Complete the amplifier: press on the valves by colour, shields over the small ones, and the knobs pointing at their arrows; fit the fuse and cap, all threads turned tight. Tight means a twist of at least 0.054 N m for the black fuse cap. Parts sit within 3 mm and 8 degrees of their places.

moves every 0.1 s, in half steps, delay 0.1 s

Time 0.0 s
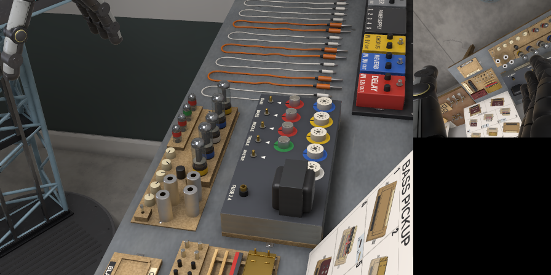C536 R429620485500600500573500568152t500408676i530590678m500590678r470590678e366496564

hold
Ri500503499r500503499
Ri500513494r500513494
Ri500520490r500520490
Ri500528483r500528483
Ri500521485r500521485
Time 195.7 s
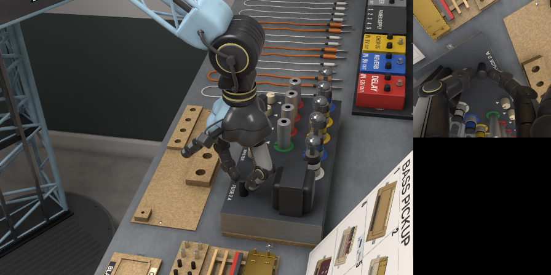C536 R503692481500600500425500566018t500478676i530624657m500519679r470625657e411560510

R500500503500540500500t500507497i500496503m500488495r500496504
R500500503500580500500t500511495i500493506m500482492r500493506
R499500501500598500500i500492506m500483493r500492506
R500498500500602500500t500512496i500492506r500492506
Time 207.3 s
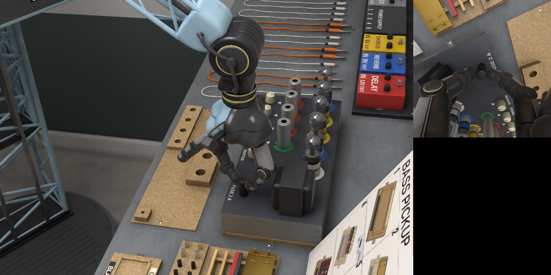C536 R503693481500600500424500565016t500479676i530623659m500518677r470621660e411561510

Rt500511496i500492506m500485494r500492506
R500498500500508500500t500513496i500492506m500482493r500492506
R500500500500540500500t500514495i500492506m500480492r500492505
R500500500500574500500i500492505r500492505
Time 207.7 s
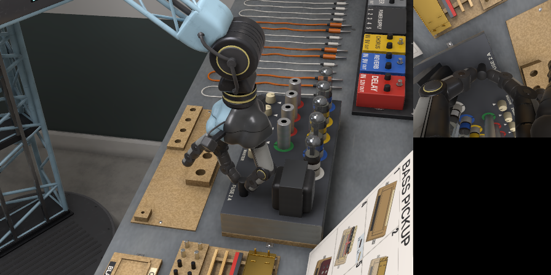C536 R503693481500600500432500573014t500480675i530612667m500517677r470611668e412560511

R499498501500590500500i500492505m500479491r500492505
R499500501500592500500i500492505r500492505
R500500500500592500500i500492505r500492505
R500498500500592500500t500514494i500493504r500493504
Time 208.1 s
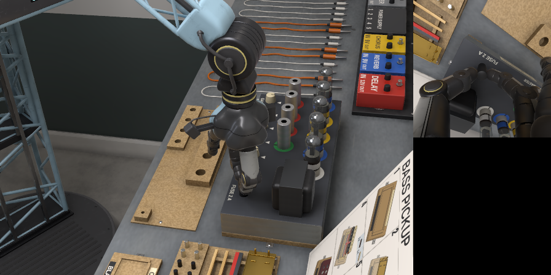C536 R503693481500600500490500600014t500480675i530602673m500517677r470601674e416557517

R500498500500592500500
R500498500499588501500
R499498499499570501500
R500498500500548500500
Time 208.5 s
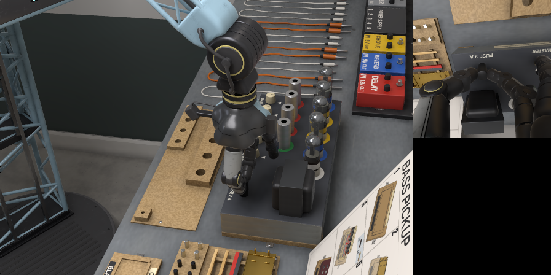C536 R503693481500600500544500590014t500480675i530598675m500517677r470597676e420555521

R497498500500530500500
R500498500500522500500
R501498499500516500500
R501498499500512500500
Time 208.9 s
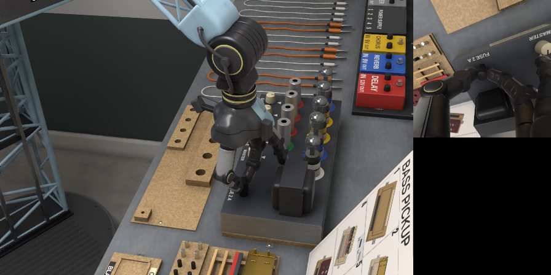C536 R503693481500600500562500578014t500481675i530598675m500517677r470597676e422554524

hold
hold
hold
R500498500500508500500t500516494i500499500m500475489
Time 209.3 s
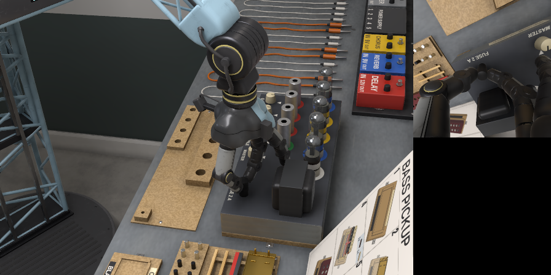C536 R503693481500600500565500576014t500481675i530598675m500518677r470597676e423554524

R500498500500514500500t500517493m500473487
R500498500500518500500t500518493i500499500m500472487
R500498500500516500500i500498501
R500498500500512500500
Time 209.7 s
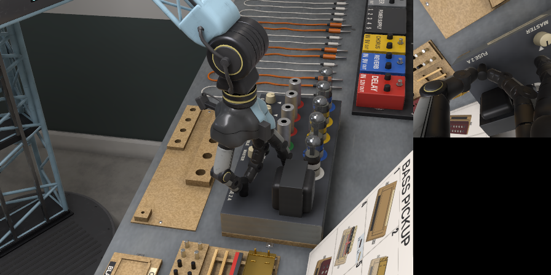C536 R503693481500600500573500569013t500481675i530597676m500517677r470597676e423554526

hold
hold
R500500497499500499500t500513495m500479491
Rt500505498m500492497
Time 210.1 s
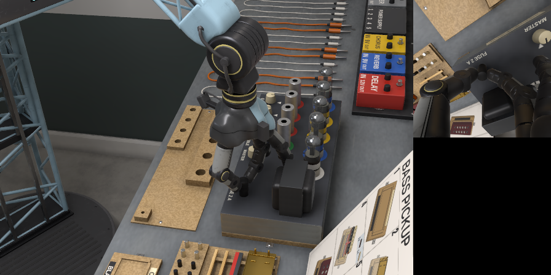C536 R503693481500600500574500567013t500481675i530595676m500517677r470597676e424553526

Rt500499500m500500501
Rm500501500
R501488499t500499500
R500470500t500501500m500498499
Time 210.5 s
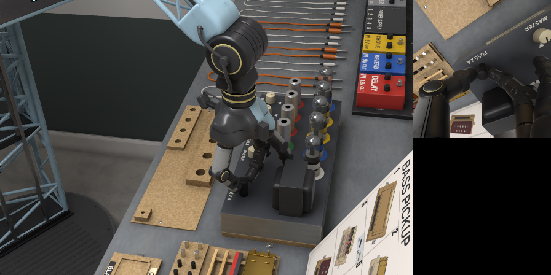C536 R503692481500600500574500567018t500479675i530595676m500520678r470597676e423553526

R500444503500498500500t500499500m500500499
R497426509500496500500t500495500i500504498m500504500r500504498
R497418530500488500500t500490500i500516491m500509500r500515491
R493418551500480500500t500488501i500522487m500512501r500517490
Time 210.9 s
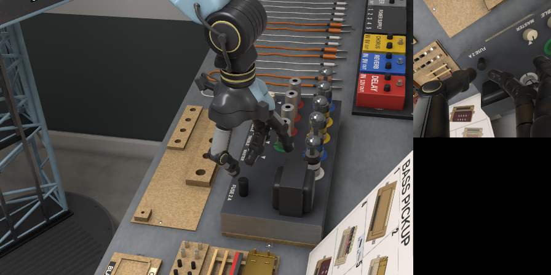C536 R502679483500600499571500570025t500475675i530600674m500523677r470602673e419544529

R492422570500472500500t500487500i500521486m500513500r500516489
R491428577501468501500t500487500i500513490m500513500r500514489
R489434581501466501500t500489500m500510500r500510492
R491438582501466501500i500505496r500507494
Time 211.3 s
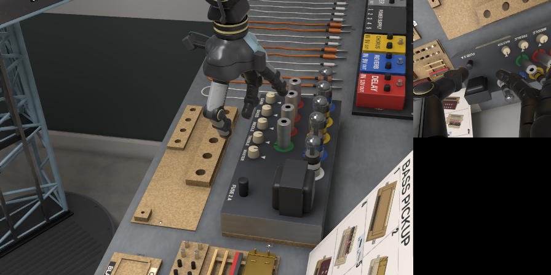C536 R501664498501600499555500584054t500461676i530618662m500538678r470621660e412531537

R490438584501466501500r500504497
R491442582501466501500
R491452574501470501500i500504496
R492464561501474501500
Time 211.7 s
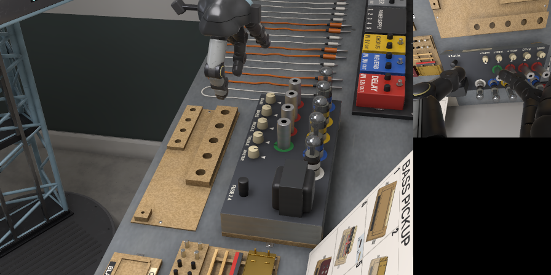C536 R499653513501600499536501593060t500458676i530622660m500540678r470625657e407523543

R495480540501482501500i500504496
R499492524501490501500
R499500510
hold
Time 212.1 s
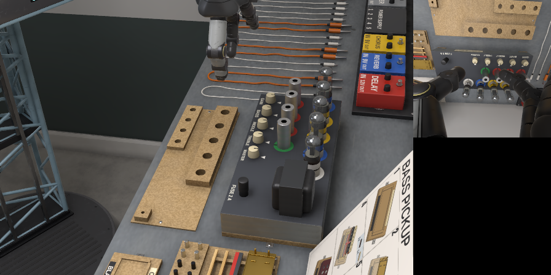C536 R498650521500600499525501597060t500457676i530621660m500540678r470625657e404518547

hold
Ri500505496
hold
Ri500502498
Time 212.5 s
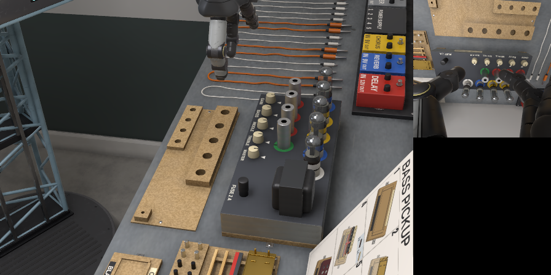C536 R498650521500600500525500597060t500457676i530625657m500540678r470625657e404518547

hold
hold
hold
hold
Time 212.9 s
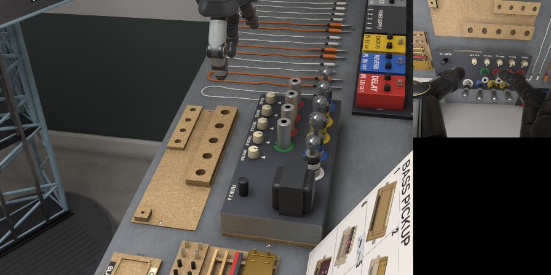C536 R498650521500600500525500597060t500457676i530625657m500540678r470625657e404518547

hold
hold
hold
hold
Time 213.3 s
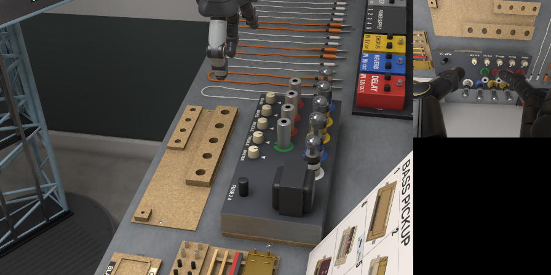C536 R498650521500600500525500597060t500457676i530625657m500540678r470625657e404518547

done
